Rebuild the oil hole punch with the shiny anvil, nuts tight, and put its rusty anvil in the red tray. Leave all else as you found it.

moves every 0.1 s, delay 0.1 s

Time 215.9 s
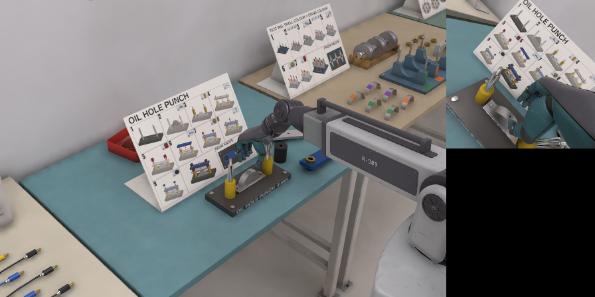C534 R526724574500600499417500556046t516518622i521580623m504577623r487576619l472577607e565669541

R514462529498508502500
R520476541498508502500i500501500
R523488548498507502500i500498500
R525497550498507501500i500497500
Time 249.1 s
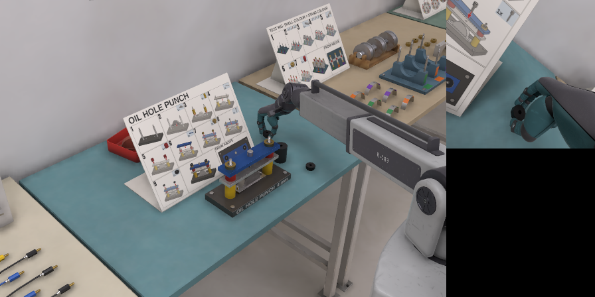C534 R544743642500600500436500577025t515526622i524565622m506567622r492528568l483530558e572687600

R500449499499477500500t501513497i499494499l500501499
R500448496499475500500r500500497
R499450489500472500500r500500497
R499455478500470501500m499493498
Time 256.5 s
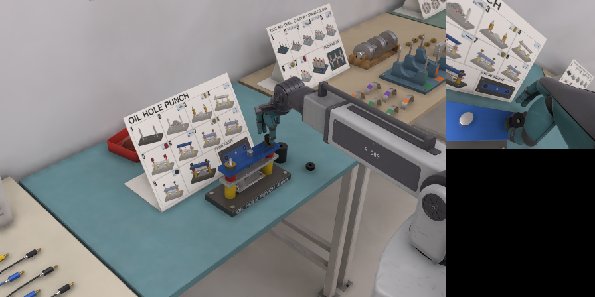C534 R537717593500600500465500594047t516511623i523573623m507574623r491532578l481532570e562666548

R492501512500496500500t501508499
R498500513500496500500t496505500
R504500513500496500500t495503500
R508500512500496501500t496501500
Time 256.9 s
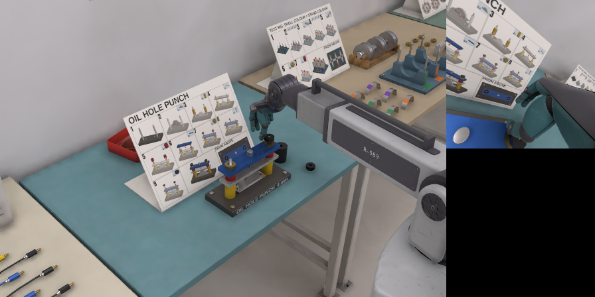C534 R534717597500600500460500592037t519521622i523573623m507574623r491532578l481532570e561666553

R513501508500496500500t495500500
R515501503500496500500t493499500
R515501498500496500500t492496500
R513501493500496500500t493493500
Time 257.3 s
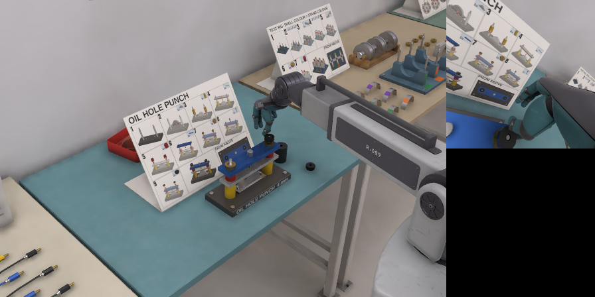C534 R538717600500600500455500589030t517528621i523573623m507574623r491532578l481532570e567666555

R507501488500496500500t496491501
R502501485500496500500t499490501
R495501485500496500500t502490502
R490501485500496500500t505491502
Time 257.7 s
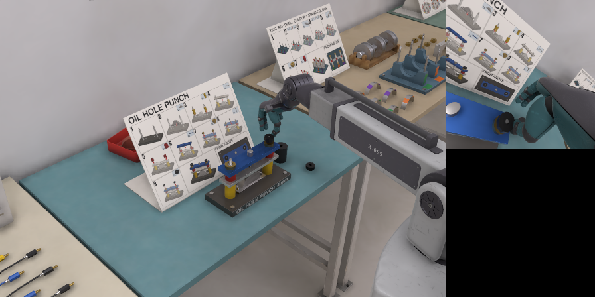C534 R541717597500600500450500587033t508525621i523573623m507574623r491532578l481532570e570666552

R485501488500496500500t509494502
R481501493500496500500t513500501
R481501500499496500500t513506500
R483501506500496500500t510511499
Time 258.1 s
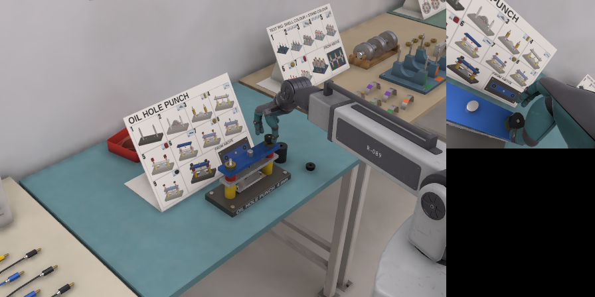C534 R536717591500600500444500583048t513510623i523573623m507574623r491532578l481532570e566666549

R489500510500496500500t505512499
R495500512500496501500t500507499
R501500514500496501500t496503500
R506501513500496500500
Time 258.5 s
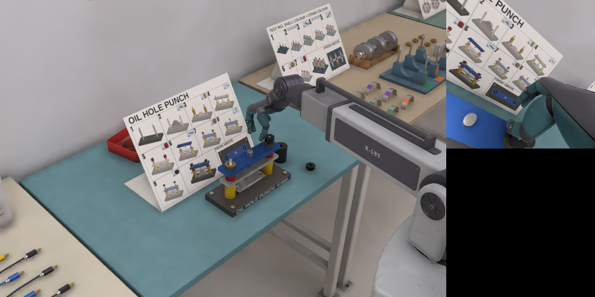C534 R532717595500600500440500580036t520522622i523573623m507574623r491532578l481532570e564666553

R510501510500496500500t496499500
R513501506500496500500t494498500
R515501501500496500500t494496500
R514501496500496500500t494493501
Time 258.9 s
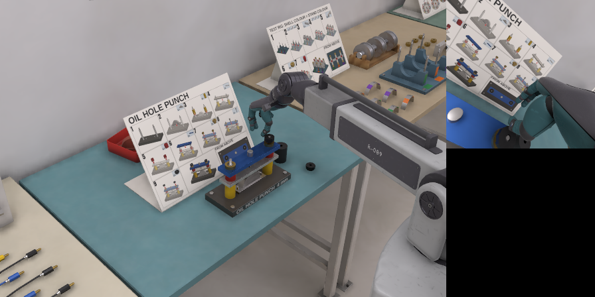C534 R535717599500600500436500577031t518527621i523573623m507574623r491532578l481532570e567666558

R510501490500496500500t496491501
R505501486500496500500t498489502
R499501484500496500500t501488502
R496501483500496500500t505489502
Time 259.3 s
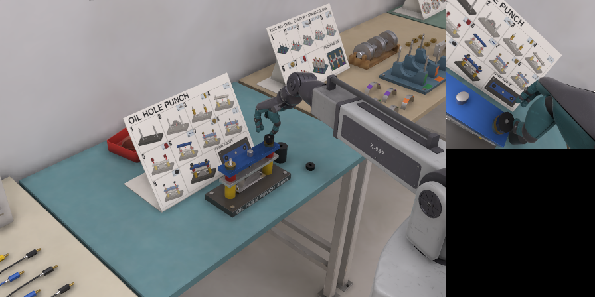C534 R540717596500600500431500572034t507524621i523573623m507574623r491532578l481532570e572666555

R500500482t510493502
R506499484t513499501
R506499490t510504500
Rt502506499
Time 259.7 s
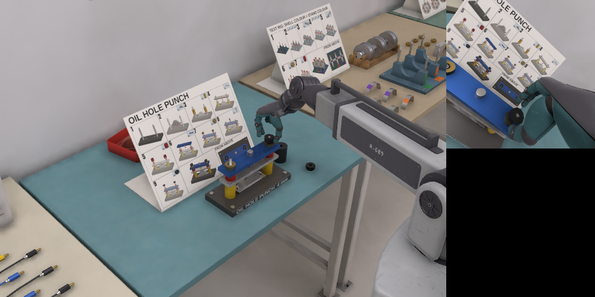C534 R540717590500600501429499570043t514515623i523573623m507574623r491532578l481532570e574666550

Rt498506499
hold
hold
hold
